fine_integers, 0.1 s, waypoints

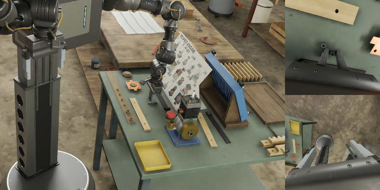R 477 -352 1391, 0 0 -100, 0 -100 0, 110. L 271 481 812, -1 0 -100, -90 44 0, 26. Base. Camera 1392 -956 2086, -52 63 -57, 69 71 15
47688,-35177,139084,-31412,4,-1,11000,27123,48053,81220,16601,-26607,-26,2588,0,0,0

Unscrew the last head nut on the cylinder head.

47726,-35234,139058,-31410,2,-5,11000,27483,47971,83953,16657,-26644,19,2588,-23,1,-2
